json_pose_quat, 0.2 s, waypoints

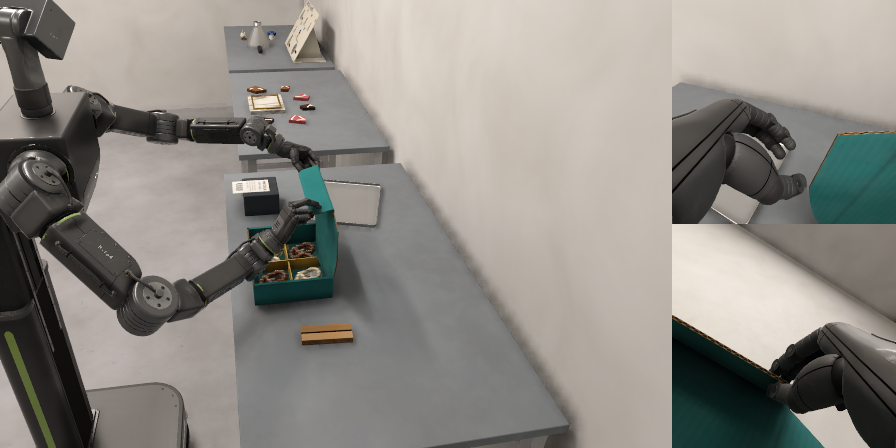R 637 -89 247, 96 26 0, 0 0 100, 0, tips 15 35 104, 22 46 106, 8 47 106, -8 36 47, -18 35 43. L 668 211 192, 34 -71 -61, -90 -43 0, 24, tips 13 -21 104, 20 -58 105, 5 -57 105, -8 -34 55, -18 -33 50. Base. Camera 458 -1227 945, 17 83 -54, 98 -18 3
{"right": {"position": [0.637, -0.089, 0.247], "rotation": [0.429, 0.429, 0.561, 0.564], "gripper": 0.000, "thumb": [0.015, 0.035, 0.104], "index": [0.022, 0.046, 0.106], "middle": [0.008, 0.047, 0.106], "ring": [-0.008, 0.036, 0.047], "little": [-0.018, 0.035, 0.043]}, "left": {"position": [0.668, 0.211, 0.192], "rotation": [0.235, 0.759, -0.479, 0.373], "gripper": 0.024, "thumb": [0.013, -0.021, 0.104], "index": [0.020, -0.058, 0.105], "middle": [0.005, -0.057, 0.105], "ring": [-0.008, -0.034, 0.055], "little": [-0.018, -0.033, 0.050]}, "base": [0.000, 0.000, 0.000]}

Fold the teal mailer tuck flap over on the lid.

{"right": {"position": [0.640, -0.086, 0.235], "rotation": [0.452, 0.402, 0.547, 0.579], "thumb": [0.016, 0.055, 0.095], "index": [0.017, 0.034, 0.101], "middle": [0.004, 0.031, 0.098], "ring": [-0.009, 0.036, 0.046]}, "left": {"position": [0.668, 0.211, 0.191], "middle": [0.005, -0.058, 0.105], "little": [-0.017, -0.033, 0.050]}}
